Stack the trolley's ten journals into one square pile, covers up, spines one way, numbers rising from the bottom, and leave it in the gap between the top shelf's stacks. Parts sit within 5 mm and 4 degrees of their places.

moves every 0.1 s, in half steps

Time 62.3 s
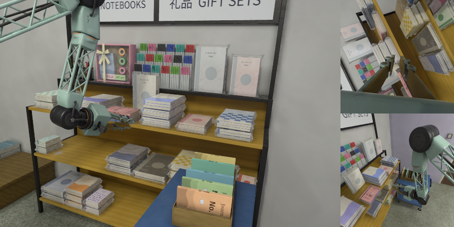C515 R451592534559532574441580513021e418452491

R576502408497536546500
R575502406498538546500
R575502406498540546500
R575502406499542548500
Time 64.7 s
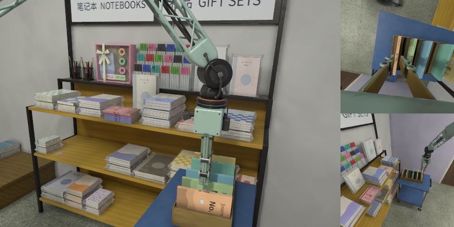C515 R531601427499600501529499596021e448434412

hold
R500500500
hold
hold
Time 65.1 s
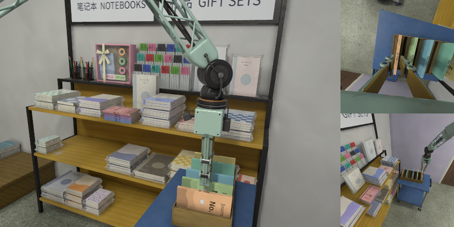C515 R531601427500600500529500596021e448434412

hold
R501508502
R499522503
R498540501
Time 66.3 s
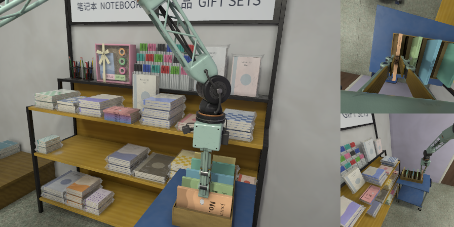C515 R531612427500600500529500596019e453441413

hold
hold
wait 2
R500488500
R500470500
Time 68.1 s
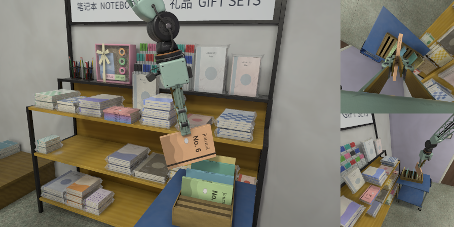C515 R512566452527596507482497598012e414401419

R426476587499452477500
R428476586499452477500
R428476586499452475500
R428478586498452473500
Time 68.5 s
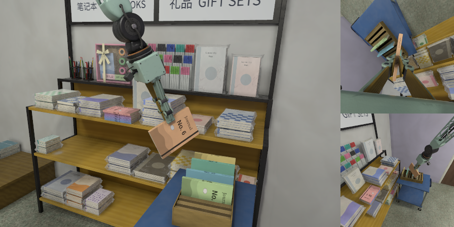C515 R497561470542589518450506586012e399392424

R427480589496452474500
R425480589494454472500
R420482602494454472500
R422484593493452471500
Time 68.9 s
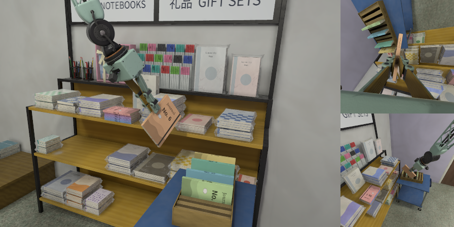C515 R482557487553580529428524565012e388388430

R422486591495452472500
R419490594495450472500
R421492589495450470500
R422496586495450470500
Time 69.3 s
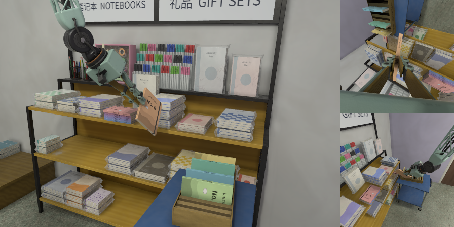C515 R465555505558569544419544537012e382387438

R418498588493450471500
R418502586490450469500
R417506584490450469500
R417508584492450469500
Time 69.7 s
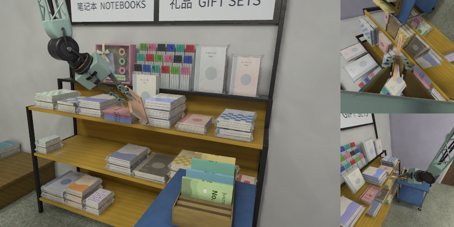C515 R448555522556560558424565506012e379390449

R416512582492452469500
R415514580492452469500
R414518577491452467500
R412522577491452467500
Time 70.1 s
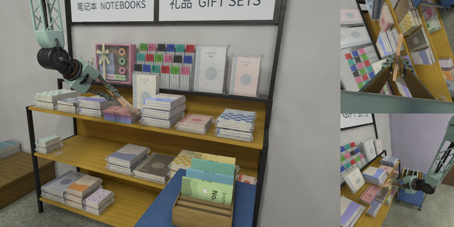C515 R430558538548552570445580479012e378396462

R415528578491454467500
R418532577493456466500
R436538572503462469500
R455544571512468470500
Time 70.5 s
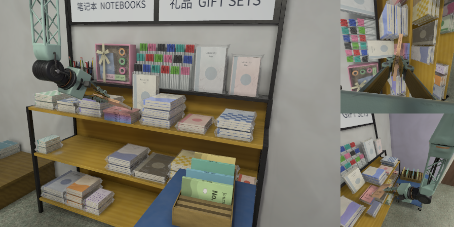C515 R415564553540544580473589464012e378407478

R475548568518476474500
R495548558522486481500
R510544548525492486500
R515544544527494487500
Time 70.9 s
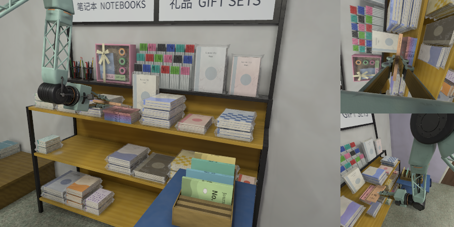C515 R414573564537527589489596476012e388430497

R517544543527496487500
R520544541529498487500
R524544540530500488500
R524538534528500489500
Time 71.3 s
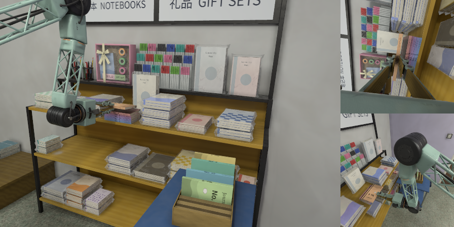C515 R418581573538506592498600494012e397457511

R517532528522500491500
R511520517514500497500
R505510507506500500500
hold
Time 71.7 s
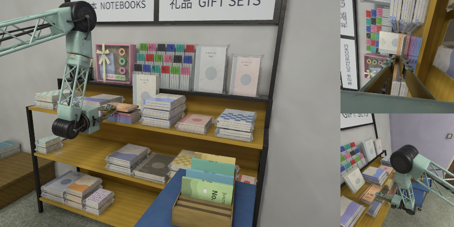C515 R420585576538497593501600503012e401472517

hold
hold
hold
R501500502
hold
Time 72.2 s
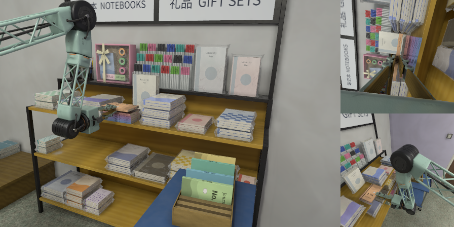C515 R420585576538497593501600503012e401471516

R501500502
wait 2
R503506503
R504512505
R505514513
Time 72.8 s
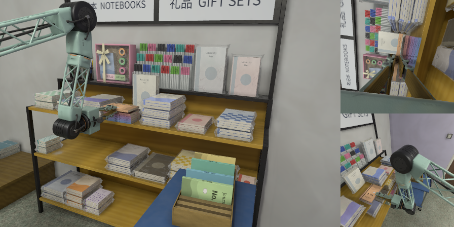C515 R421586577538497593501600503012e401473517

R507512517
R507506519
R507502517
R506500515
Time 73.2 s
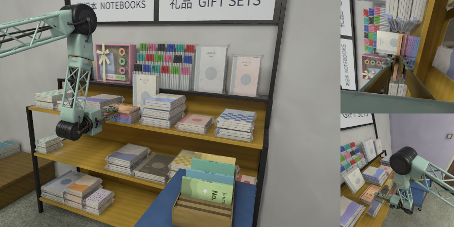C515 R422588580538497593501600503012e401474518

R504504509500500500510
R502504506500500500508
R501502502
hold
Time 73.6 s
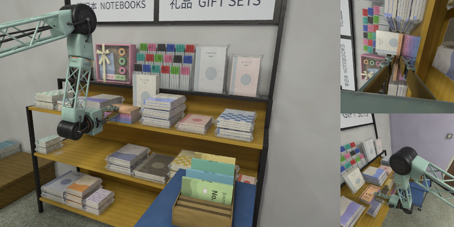C515 R423589581538497593501600503020e401474518

hold
hold
R496500489
R490500474
R487502451501502502500
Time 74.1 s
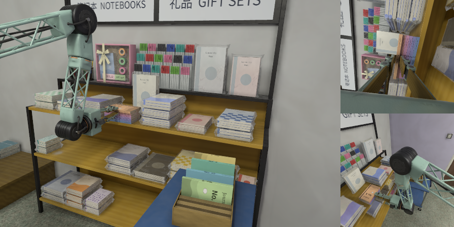C515 R421589578538498593501600502021e401474518

R494502436499504509500
R532502434499510524500
R576498440497516542500
R604500447497522553500
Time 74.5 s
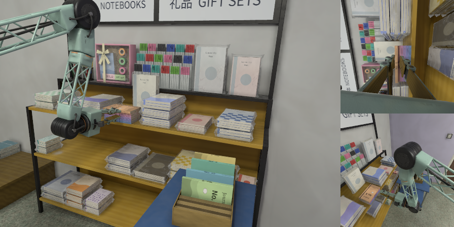C515 R431589565545507589480598502021e406470512

R607498445496526555500
R606500446495530558500
R606500446495532558500
R602502447497534557500
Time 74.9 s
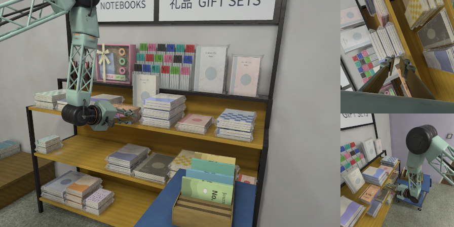C515 R452589554554526580445583510021e412451496

R600502448496536555500
R597502447496538555500
R597502447498540555500
R596504448498542555500
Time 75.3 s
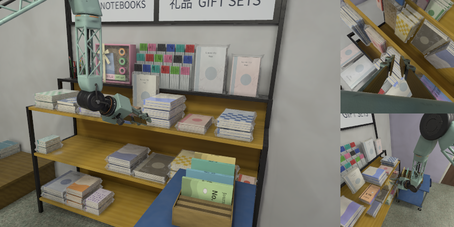C515 R473590544559546566423557529021e414435481

R594504450499542552500
R591502452498542550500
R591504452500544549500
R589504452499546548500
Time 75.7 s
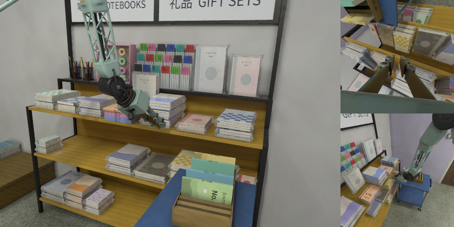C515 R491591534556565551420528553021e415425469

R589506452498548546500
R589508452500548545500
R587508453500548543500
R587510453499548541500
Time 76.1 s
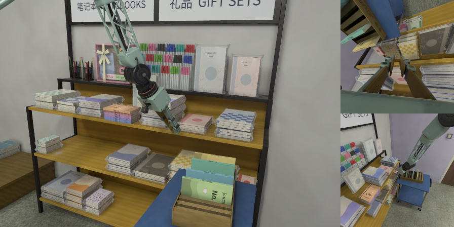C515 R510593524547581534437504578021e419423461

R584510457500546539500
R586514456499548537500
R585514449499550537500
R591516441495554536500
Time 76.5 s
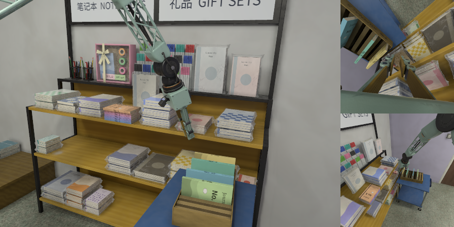C515 R527596515532593520468491594021e428430457

R588516451495552536500
R579518456493550533500
R576518458492548529500
R573518461491546525500
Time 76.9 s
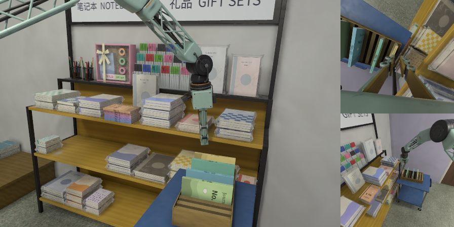C515 R543598506512599507505492600021e443448455

R570518464490544523500
R557516469492536518500
R539514478494524511500
R519508488495512504500
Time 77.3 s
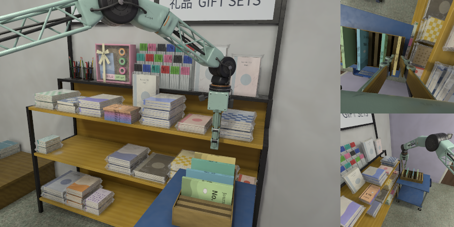C515 R553601500499600501528500596021e455469453

R508506499498506501500
R501502502
hold
hold
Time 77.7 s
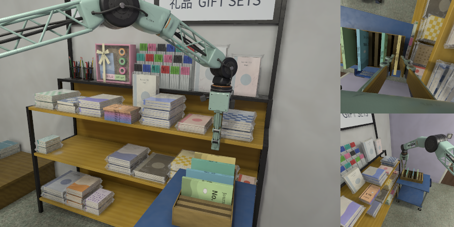C515 R554601500499600500530500595021e456471454

hold
R501510502
R501522502
R502540499
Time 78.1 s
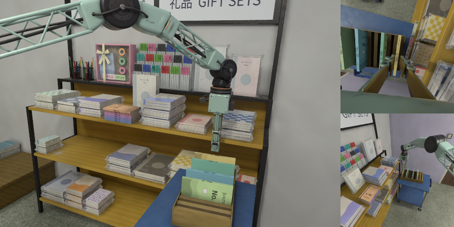C515 R554604500499600500530500596021e456472454

R502550499
R500546500
R498532501
R500514500
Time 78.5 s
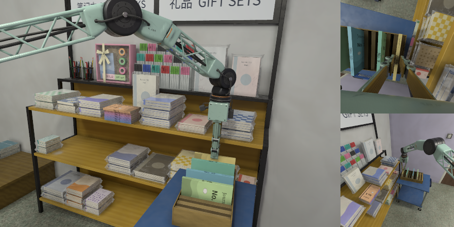C515 R554612500499600500530500596021e458477455

hold
R500500500
R498498501500498500479
hold
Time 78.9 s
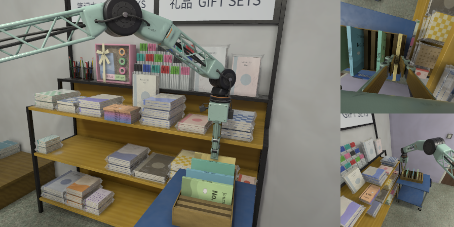C515 R554612500499600500529500596020e458477455

hold
hold
hold
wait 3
R500486500
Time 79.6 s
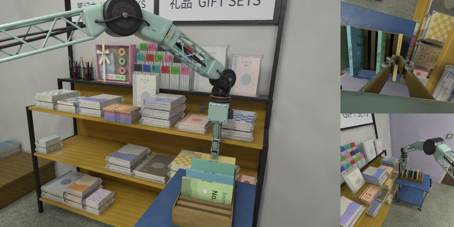C515 R554612500499600500529500596012e458477455

R500470500
R500438500
R502412499
R500390500
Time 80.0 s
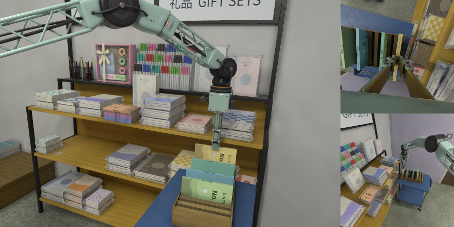C515 R554599500500600500529500596012e456471454

R496386501500500500500
R484388504499494498500
R470394505500486496500
R444418511503474492500
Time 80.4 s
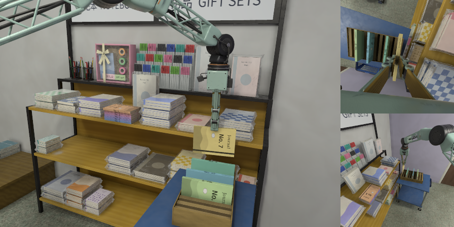C515 R550577501503600501522498597012e449455452

R427444516505464490500
R408468519503458486500
R398478520503454486500
R391488523502450484500
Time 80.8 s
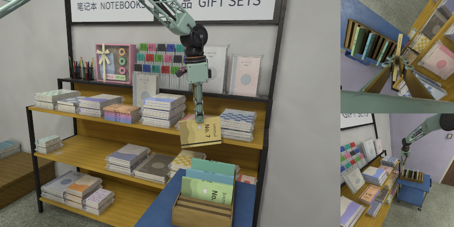C515 R531571505515598508490493599012e432430450

R389490524501446485500
R387492525498446484500
R387490523498446484500
R387492523497446482500
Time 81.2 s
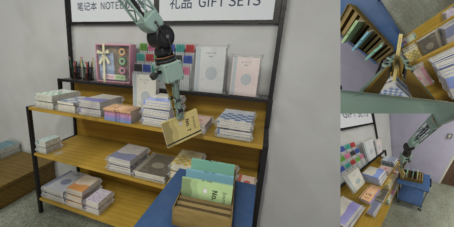C515 R508570511527595516452498588012e414412449

R387492523497446482500
R388492522495448481500
R387492525495448481500
R388492527496446478500
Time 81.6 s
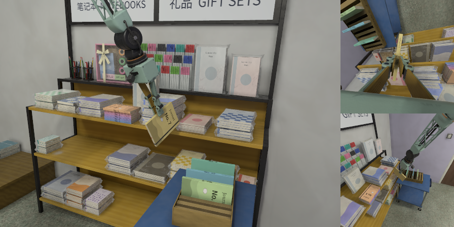C515 R484568516536590526424512564012e398401449

R391494528495446476500
R393494529494446472500
R392492538493448471500
R391494545495448470500
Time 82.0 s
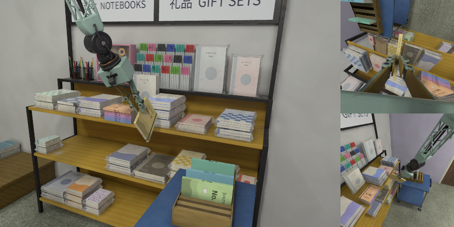C515 R462567522544582538411533531012e386394450

R397494544495448470500
R402494547497448471500
R406494550498448468500
R414492549500448466500
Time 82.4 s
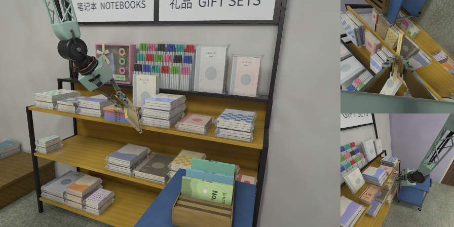C515 R443565531547571552417556498012e378393456

R417494552500448466500
R420494555501450463500
R424494558504452462500
R425494561506452459500
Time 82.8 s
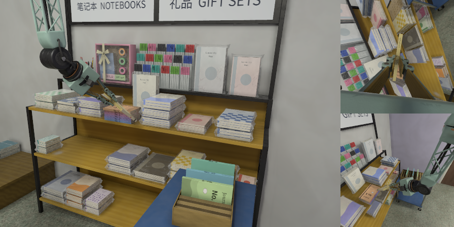C515 R426564541545558568441576473012e375397465

R429494566507454458500
R440500571512458459500
R457510572516464459500
R472520571520472464500
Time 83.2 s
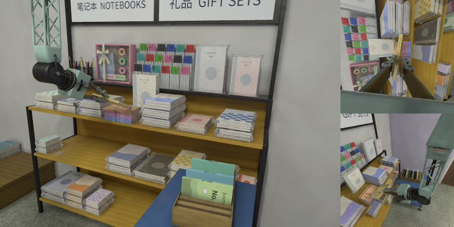C515 R414564555539541582475591467012e378409481

R487528561525480471500
R503536551526488479500
R514540546526492484500
R518542547526494485500
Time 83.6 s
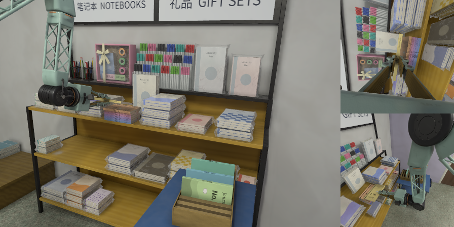C515 R415570566537521590491598481012e389432499

R521544543526498485500
R525550542527500487500
R525546537526500490500
R522538530521500494500
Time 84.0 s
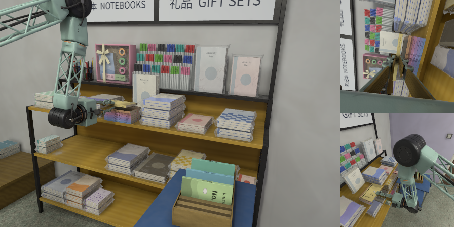C515 R419579574538502593499600498012e398459512

R514524518515500494500
R507514508
hold
hold
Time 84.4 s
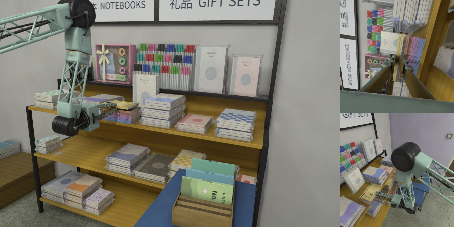C515 R421582576538497593501600503012e400468515

hold
R501506504
R503512507
R505516513
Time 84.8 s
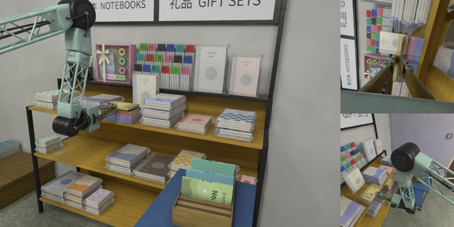C515 R421583577538497593501600502012e400469516

R507512517
R507506519
R507502519
R505502513
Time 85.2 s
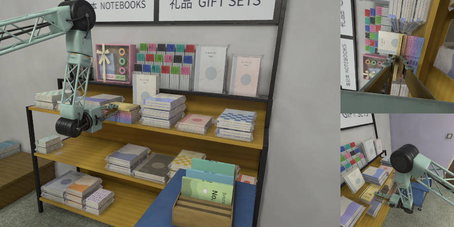C515 R422585580538497593501600503012e400471517

R504504511500500500510
R502502506500500500508
hold
hold
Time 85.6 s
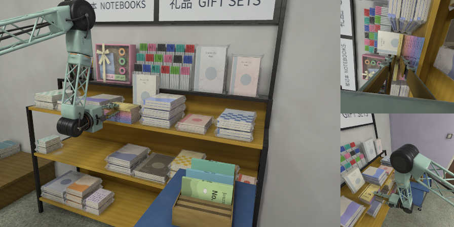C515 R423585581538497593501600502021e400470517

hold
hold
R495502487
R492502473
R486502454501500502500
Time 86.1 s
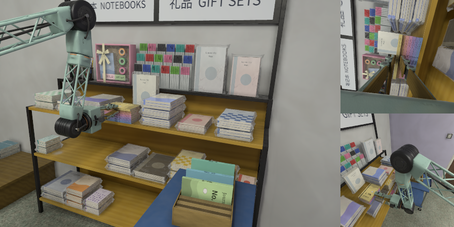C515 R422585578538498593501600502021e400471517

R489500440500502506500
R518500426499508520500
R553498421498514533500
R576500419497520542500
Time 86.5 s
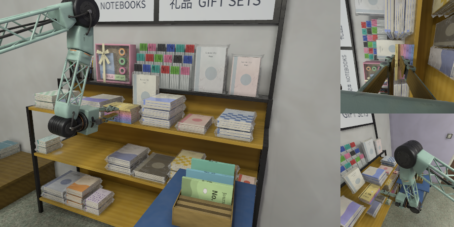C515 R427585563544506590485599501021e406468511

R582500419497524546500
R583500420497528548500
R583500420496528549500
R582502419496530549500
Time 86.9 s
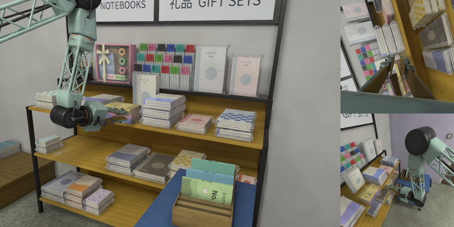C515 R444586547554522581454588506021e413453497

R583502416498534550500
R579504417498536550500
R581504417497538548500
R581502417497538548500
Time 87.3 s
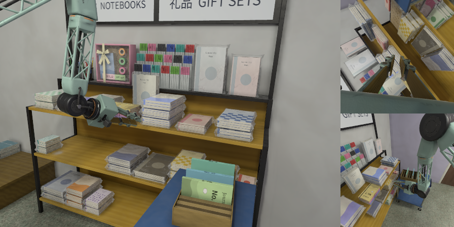C515 R460587530561541568430568522021e416437481

R579504417499540548500
R579506416499542548500
R577508416499542548500
R577506416499544548500
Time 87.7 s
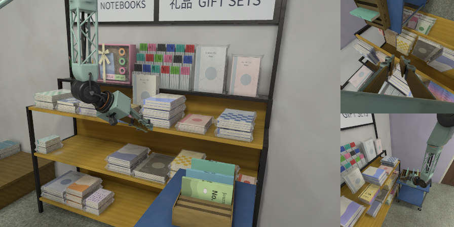C515 R476589513561559553421542544021e416423464

R577506416500546545500
R575508417500546543500
R575510417500548543500
R575510417501548540500
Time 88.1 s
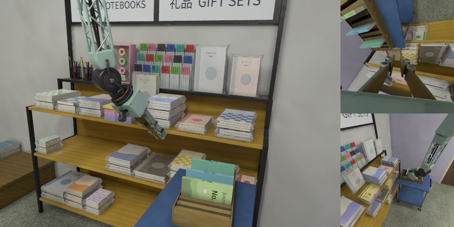C515 R492591496555575536430517569021e416414449

R573510418501550540500
R575512417500550539500
R575512417500550539500
R574516415499550537500
